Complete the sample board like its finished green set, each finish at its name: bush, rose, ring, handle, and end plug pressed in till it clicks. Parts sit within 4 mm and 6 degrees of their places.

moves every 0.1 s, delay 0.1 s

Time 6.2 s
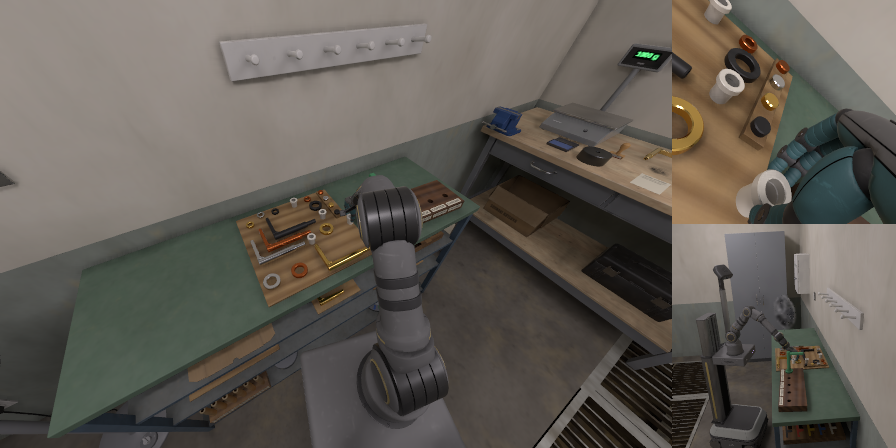C547 R520645398500600500471500596025t512519604i518557605m503557606e524557309

R554491468500493500500t501515497i499492498m501495498
R555492468500493500500t501517496i499490498m501494498
R556492468499494500500i499490497
R556492468499494500500
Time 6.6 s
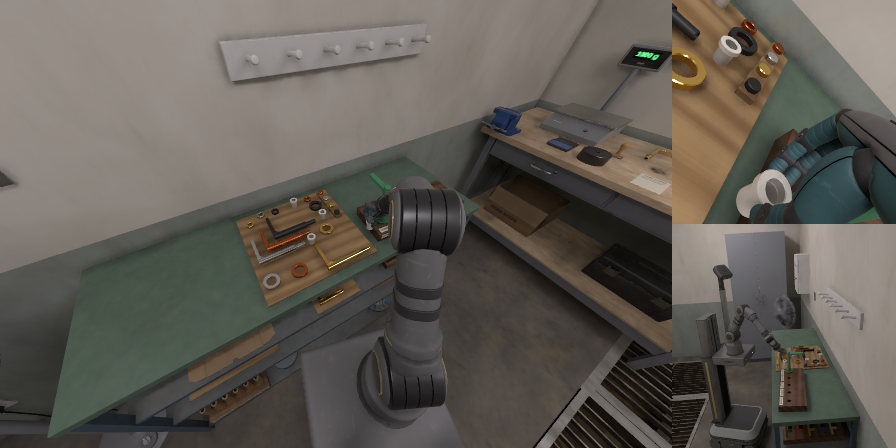C547 R538642387500600500464500593025t512519605i517557605m504557605e534551302

R556492468499494500500
R555492468500494500500
R555492468500494500500
R553493470500494500500
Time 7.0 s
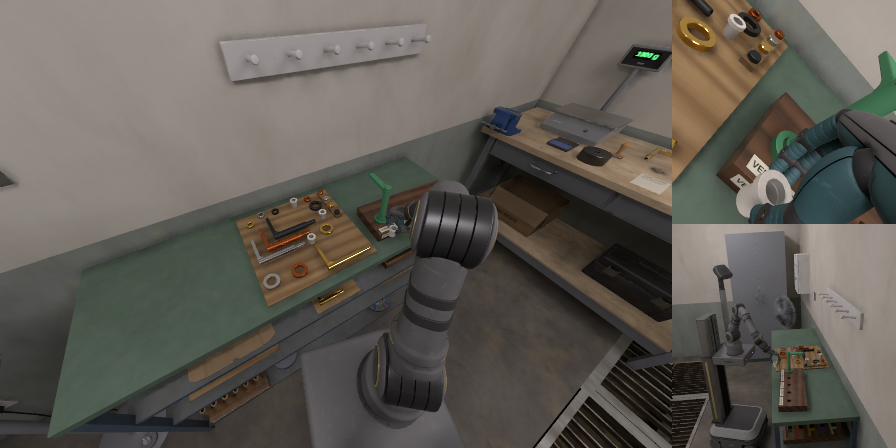C547 R556639376500600500458500591025t512519605i517557605m504557605e541548297

R549493472499494500500t502516496i500491498
R540494477499495500500t501514497i500492498m500495498
R529496483t501512497i500493498
R517498490
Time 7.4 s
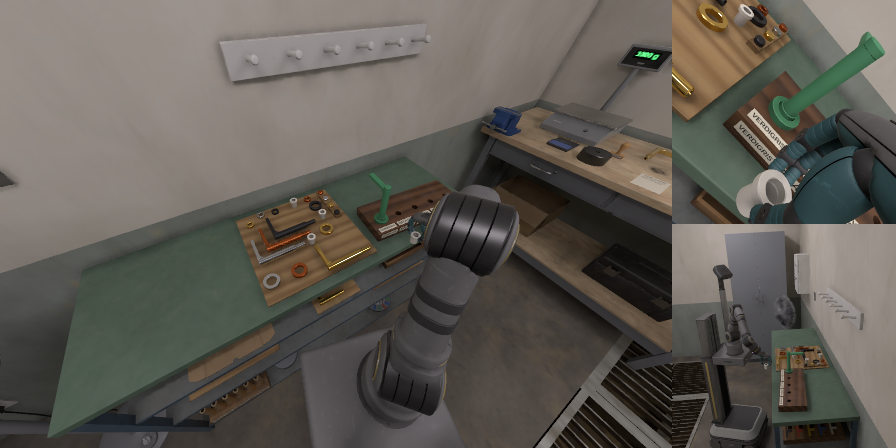C547 R571637367500600500452500588025t512519605i518557605m504557605e545548295

hold
hold
hold
hold
B502497503
